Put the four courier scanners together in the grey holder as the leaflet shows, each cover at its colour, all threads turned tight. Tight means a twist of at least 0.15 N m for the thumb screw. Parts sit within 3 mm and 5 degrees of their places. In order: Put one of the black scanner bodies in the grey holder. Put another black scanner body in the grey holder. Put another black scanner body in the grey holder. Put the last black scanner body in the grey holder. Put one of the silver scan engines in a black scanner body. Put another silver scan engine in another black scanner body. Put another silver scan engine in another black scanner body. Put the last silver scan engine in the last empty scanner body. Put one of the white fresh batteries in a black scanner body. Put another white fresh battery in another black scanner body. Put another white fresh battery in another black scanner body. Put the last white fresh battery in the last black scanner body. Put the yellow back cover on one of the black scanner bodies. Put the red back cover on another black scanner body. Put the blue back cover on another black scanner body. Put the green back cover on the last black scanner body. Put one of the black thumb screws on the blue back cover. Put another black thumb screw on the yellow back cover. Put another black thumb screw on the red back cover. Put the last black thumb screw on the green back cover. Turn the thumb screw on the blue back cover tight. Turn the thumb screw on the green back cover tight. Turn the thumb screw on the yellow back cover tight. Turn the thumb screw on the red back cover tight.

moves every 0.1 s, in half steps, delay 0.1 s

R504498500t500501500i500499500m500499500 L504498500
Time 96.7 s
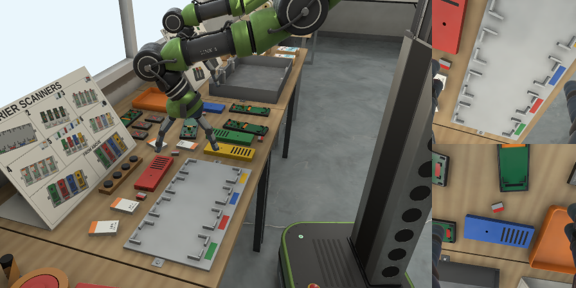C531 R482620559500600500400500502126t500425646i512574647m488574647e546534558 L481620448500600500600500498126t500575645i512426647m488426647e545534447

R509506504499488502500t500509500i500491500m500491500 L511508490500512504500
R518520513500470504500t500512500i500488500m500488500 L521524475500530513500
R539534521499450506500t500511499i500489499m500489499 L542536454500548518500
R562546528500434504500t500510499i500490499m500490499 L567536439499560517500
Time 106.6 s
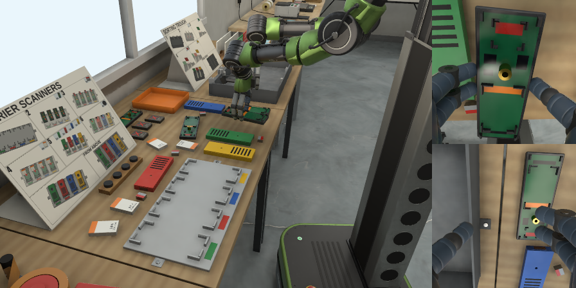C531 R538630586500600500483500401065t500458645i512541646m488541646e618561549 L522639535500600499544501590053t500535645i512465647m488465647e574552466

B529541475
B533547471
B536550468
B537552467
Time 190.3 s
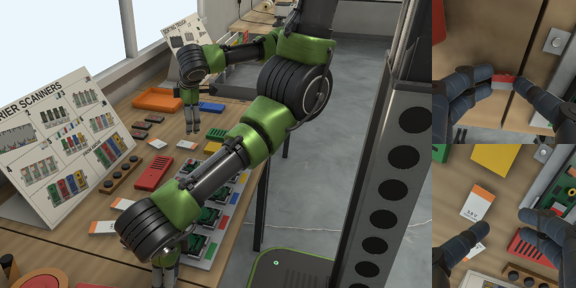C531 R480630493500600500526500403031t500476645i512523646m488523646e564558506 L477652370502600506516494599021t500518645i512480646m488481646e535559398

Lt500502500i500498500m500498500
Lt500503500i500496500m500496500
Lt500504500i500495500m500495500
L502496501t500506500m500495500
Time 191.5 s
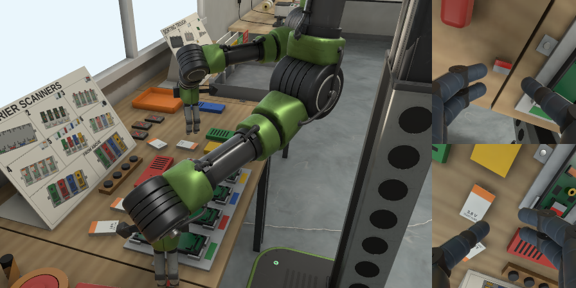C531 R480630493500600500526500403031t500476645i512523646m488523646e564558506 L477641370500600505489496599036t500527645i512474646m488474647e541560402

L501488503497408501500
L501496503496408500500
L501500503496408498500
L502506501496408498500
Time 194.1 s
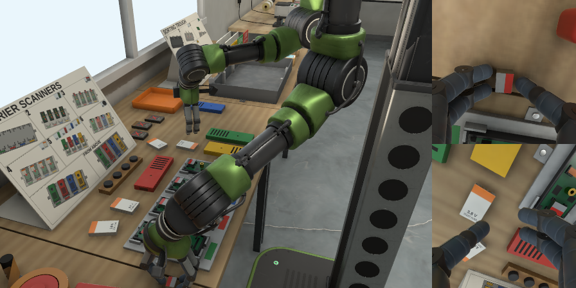C531 R480630493500600500526500403031t500476645i512523646m488523646e564558506 L477652370500600500402500518025t500522645i512479647m488480646e556561415

L502500501
Lt500501500m500499500
Lt500496500i500505500m500503500
Lt500495500m500504500
Li500506500
Lt500499499i500502499m500501500
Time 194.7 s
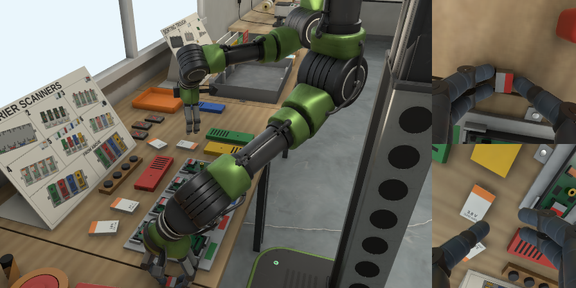C531 R480630493500600500526500403031t500476645i512523646m488523646e564558506 L477652370500600500402500518019t500518645i512482647m488482646e556561415

Lt500495499i500504499m500503500
Lt500494498i500504498m500504499
Li500504499
L502498501i500504499
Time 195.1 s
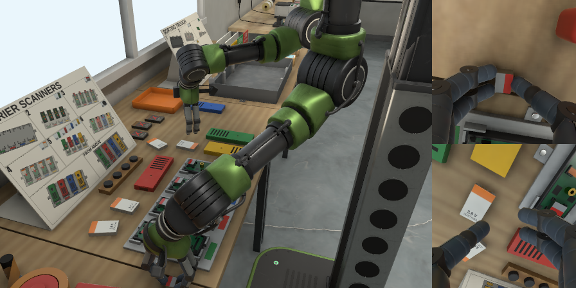C531 R480630493500600500526500403031t500476645i512523646m488523646e564558506 L477652370500600500402500518015t500516645i512484646m488484646e556561415

L502494501
L502482501
L500468504499502502500
L491450523499504502500
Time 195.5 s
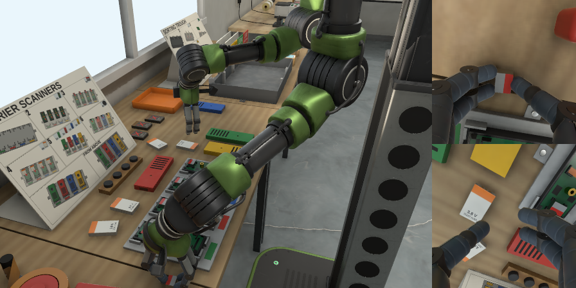C531 R480630493500600500526500403031t500476645i512523646m488523646e564558506 L477651370500600500402500518015t500516645i512484646m488484646e556561415

L478440547500506500500
L462444575500508500500
L449460598500510500500
L443484610502512501500
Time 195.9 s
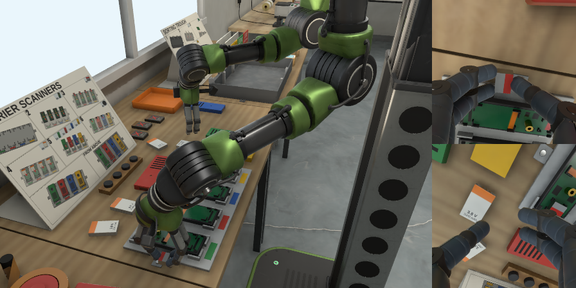C531 R480630493500600500526500403031t500476645i512523646m488523646e564558506 L472641379500600500403500522015t500516645i512484646m488484646e560560416

L443504610502514501500
L449516598502512501500
L459520580502510501500
L473516556502506501500
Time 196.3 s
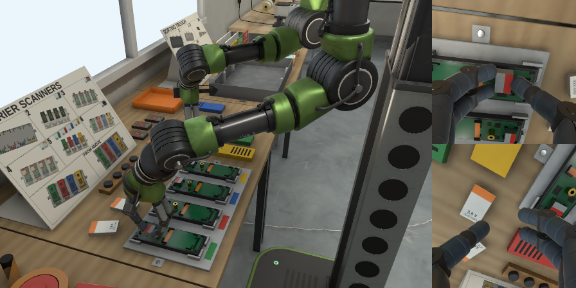C531 R480630493500600500526500403031t500476645i512523646m488523646e564558506 L462642398501600499405501530015t500516645i512484646m488484646e559560412

L485508531
L496500513
L500498504
hold
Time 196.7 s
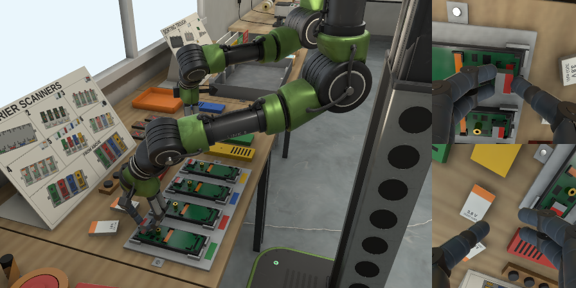C531 R480630493500600500526500403031t500476645i512523646m488523646e564558506 L459644404500600500405500532015t500516645i512484646m488484646e557561410

hold
L500502500500498500500
L500508500
L500512500498496499500
L502514501
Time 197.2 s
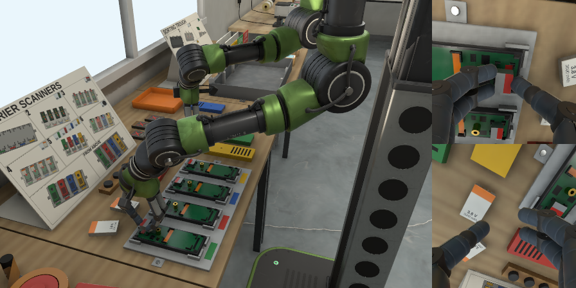C531 R480630493500600500526500403031t500476645i512523646m488523646e564558506 L459645404501600500405501530015t500516645i512484646m488484646e556561410

L502514501
L502512501500500500500
L502508501
hold
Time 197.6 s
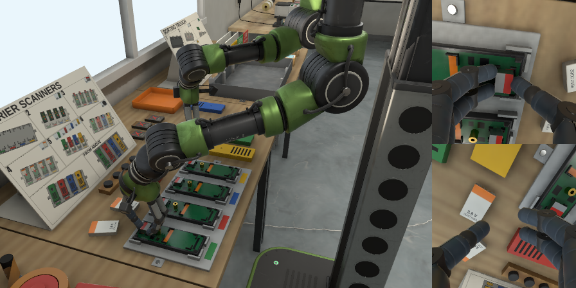C531 R480630493500600500526500403031t500476645i512523646m488523646e564558506 L459647404501600500405501530015t500516645i512484646m488484646e555561410

hold
Lt500497499i500503499
Lt500499500i500501500m500501500
Lt500501500i500499500m500499500
Lt500502500i500498500m500498500
Lt500504500i500497500m500496500
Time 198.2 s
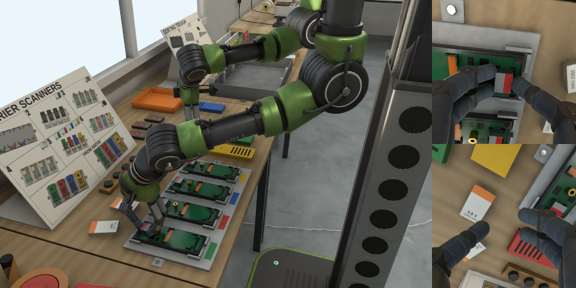C531 R480630493500600500526500403031t500476645i512523646m488523646e564558506 L459647404501600500405501530016t500516645i512483646m488483646e555561410

Lt500505500i500495500m500495500
L502498501t500508500i500493500m500494500
L502494501t500507501i500493500m500494500
L502482501t500503501i500494501m500495501
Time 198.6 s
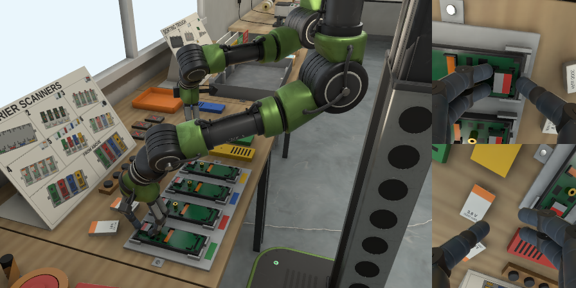C531 R480630493500600500526500403031t500476645i512523646m488523646e564558506 L458647404501600500405501530027t500523645i512479646m488478646e555561410

L502470501500502500500m500499500
L489464504500518500500i500499500m500501500
L475464506500536500500i500501500
L455472510500560500500i500502500
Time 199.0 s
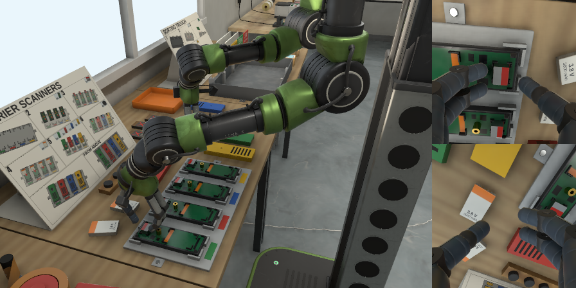C531 R480630493500600500526500403031t500476645i512523646m488523646e564558506 L457643404501600499407501536032t500525646i512475647m488475647e556561410

L443480513502576501500
L434488513502586501500
L433494515502588501500
L433502515502588501500
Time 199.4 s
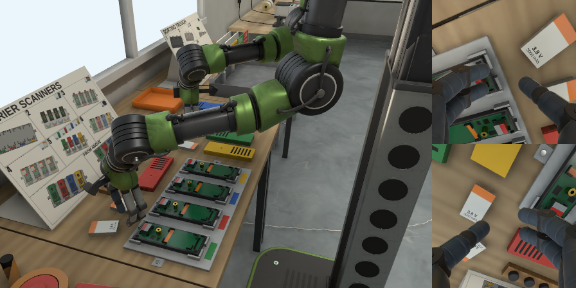C531 R480630493500600500526500403031t500476645i512523646m488523646e564558506 L447640406501600499433501575031t500524646i512476647m488476646e543561408

L436510514502588501500
L443516513502578501500
L455516512502564501500
L472512509503542499500
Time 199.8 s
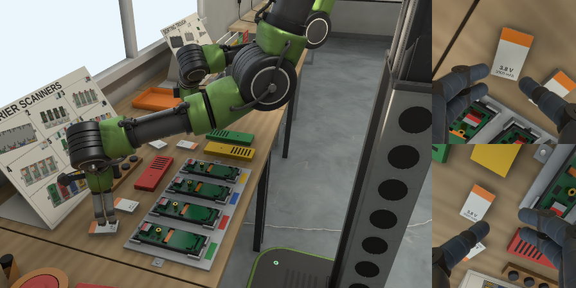C531 R480630493500600500526500403031t500476645i512523646m488523646e564558506 L434643409500600500484500599031t500524646i512476647m488476646e517555404

L485504504500524500500
L495500502500510500500
hold
hold
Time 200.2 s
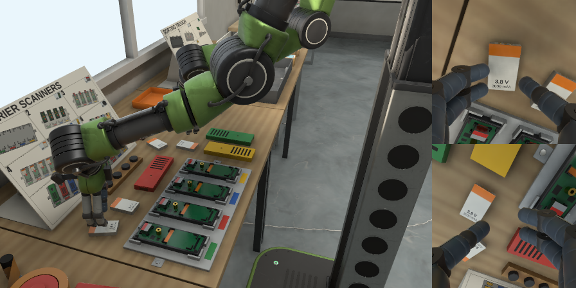C531 R480630493500600500526500403031t500476645i512523646m488523646e564558506 L432643409500600500495500600031t500524646i512476647m488476646e511553403

hold
hold
L503512499t500504500i500496500m500497500
L503528499498498499500t500509500i500492500m500492500
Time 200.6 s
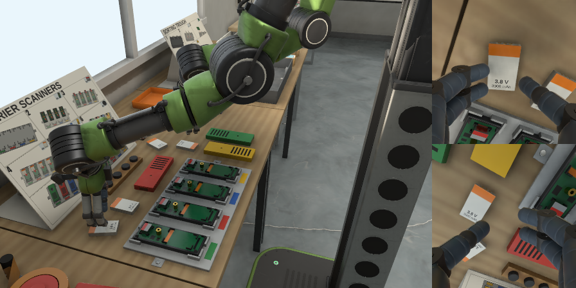C531 R480630493500600500526500403031t500476645i512523646m488523646e564558506 L432644409500600500495500600032t500525646i512476647m488476647e511553403

L503540499
L502542501
L502532501499500502500
L502518501
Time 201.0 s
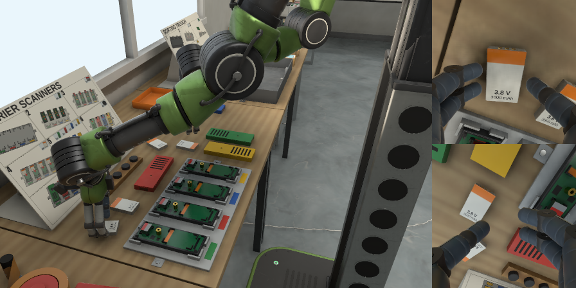C531 R480630493500600500526500403031t500476645i512523646m488523646e564558506 L432652409501600500494500600048t500533646i512469647m488468647e505550403

hold
hold
Li500499500
hold
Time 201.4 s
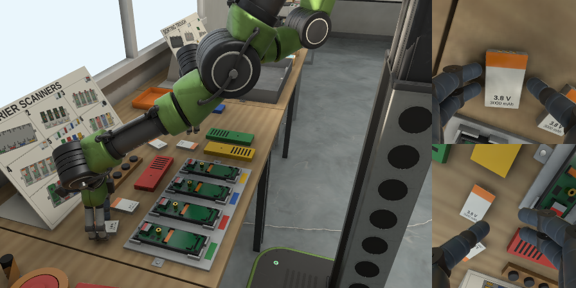C531 R480630493500600500526500403031t500476645i512523646m488523646e564558506 L432652409500600500494500600048t500533646i512468647m488468647e505550402

hold
Lt500495500i500505500m500505500
hold
Lt500495500i500505500m500505500
Lt500499500i500501500m500501500
Lt500495499i500503499m500503499
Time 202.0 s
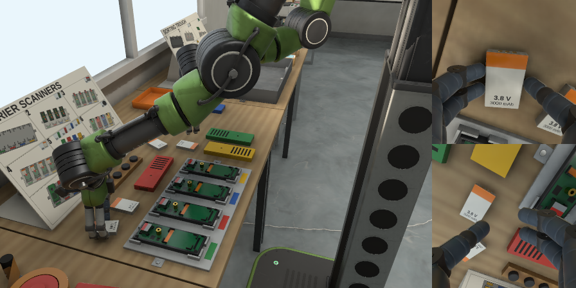C531 R480630493500600500526500403031t500476645i512523646m488523646e564558506 L432652409500600500494500600040t500530646i512473647m488473647e505550402

Lt500492498i500505499m500505499
hold
L502496501i500505499
L504488502m500505499
L504474502
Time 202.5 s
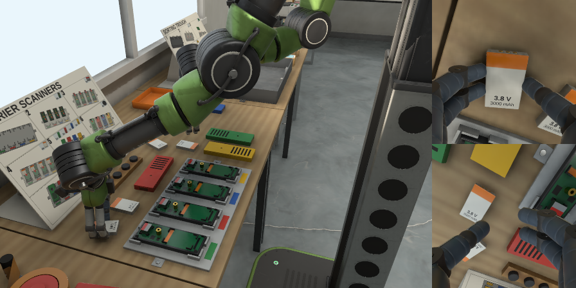C531 R480630493500600500526500403031t500476645i512523646m488523646e564558506 L432652409500600500494500600036t500527645i512474646m488474646e506550403

L516458503500504500500
L544442510500508500500
L579440516500516500500
L613450523500522500500
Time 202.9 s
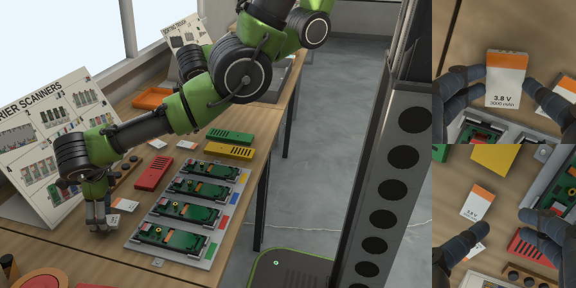C531 R480630493500600500526500403031t500476645i512523646m488523646e564558506 L434646409500600500496500600036t500527645i512474646m488474646e513554404

L634468526500526500500
L642484528500528500500
L644498529501528498500
L642510528501528498500
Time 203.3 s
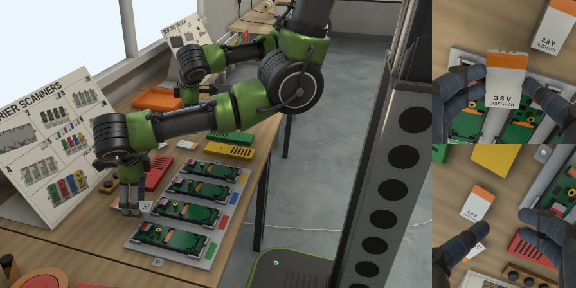C531 R480630493500600500526500403031t500476645i512523646m488523646e564558506 L456639413499600500511500599036t500527645i512474646m488474646e537560408

L632518525501526498500
L613522523501524498500
L584518518501518498500
L554512512
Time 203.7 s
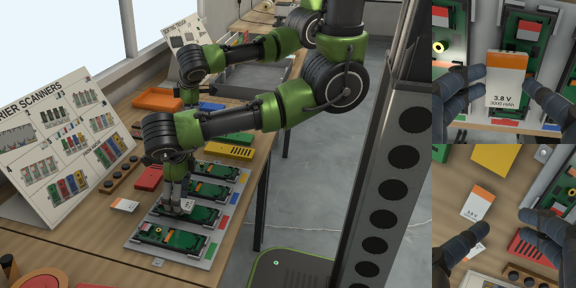C531 R480630493500600500526500403031t500476645i512523646m488523646e564558506 L480642418500600500528500596036t500527645i512474646m488474646e557561410

L526504506500504500500
L511500501
hold
hold
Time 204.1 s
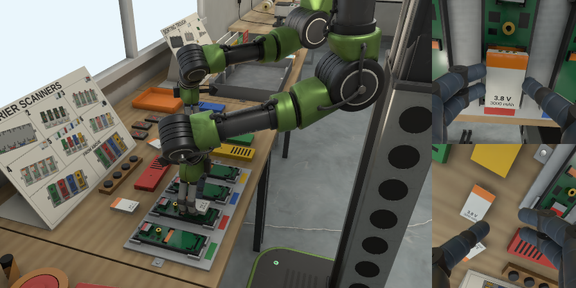C531 R480630493500600500526500403031t500476645i512523646m488523646e564558506 L487644419500600500532500595036t500527645i512474646m488474646e562560411

hold
L502502501
L502508501498500499500
L502514501
L502516501
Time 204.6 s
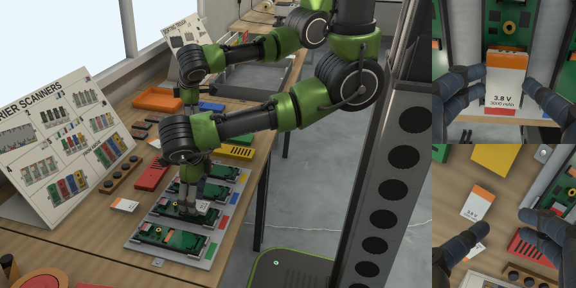C531 R480630493500600500526500403031t500476645i512523646m488523646e564558506 L487645419500600500532500595036t500527645i512474646m488474646e562560410

L502514501
L502512501500498500500
hold
L500504500
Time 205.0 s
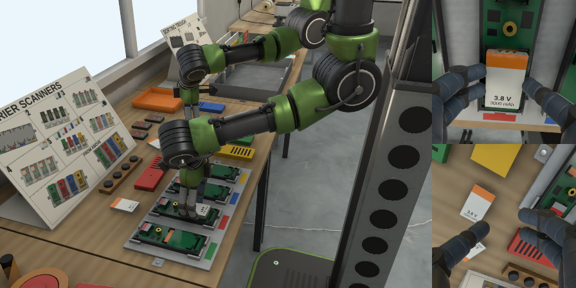C531 R480630493500600500526500403031t500476645i512523646m488523646e564558506 L487647419501600500532500595036t500527645i512474646m488474646e561560410

L502502501
hold
hold
L502502501500502500500t500497500i500502500m500502500
Lt500501500i500501500m500501500
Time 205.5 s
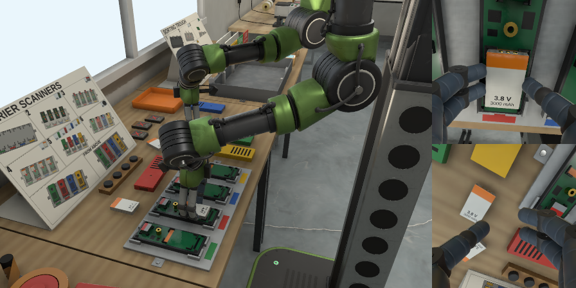C531 R480630493500600500526500403031t500476645i512523646m488523646e564558506 L487648419501600499531500595036t500528645i512474646m488474646e561560410

Lt500501500i500498500m500498500
Lt500503500i500497500m500497500
Lt500504500i500495500m500495500
Lt500505500i500493501m500493501
L503498499i500492501m500492501
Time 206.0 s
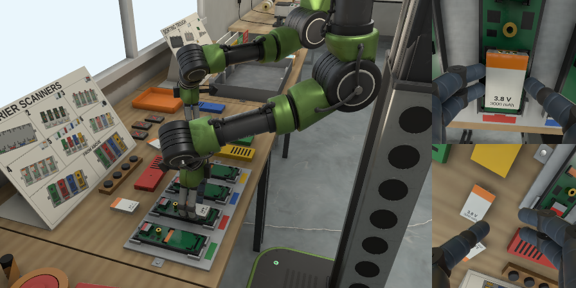C531 R480630493500600500526500403031t500476645i512523646m488523646e564558506 L487648419500600499532501595041t500531645i512473646m488473646e561560410

L503496499i500492501m500492501
L503484499
L502470501t500501500i500499500m500499500
L502458501i500501500m500501500
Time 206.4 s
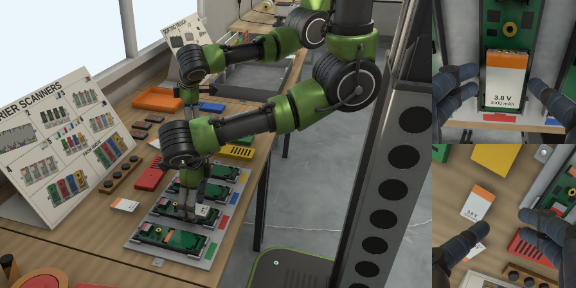C531 R480630493500600500526500403031t500476645i512523646m488523646e564558506 L487646419501600499532500595053t500534645i512464647m488464647e562560410

L502454501
L502466501
Lm500501500
hold
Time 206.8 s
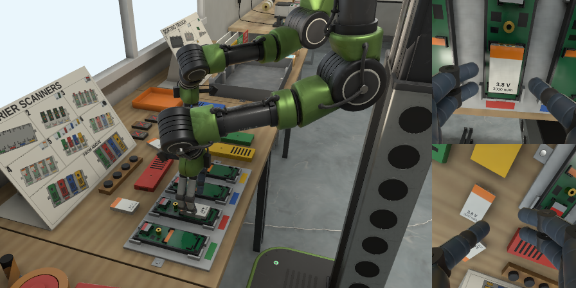C531 R480630493500600500526500403031t500476645i512523646m488523646e564558506 L487640419500600499532500595052t500535645i512465647m488465647e564560411

hold
hold
hold
B504500501
B513499502
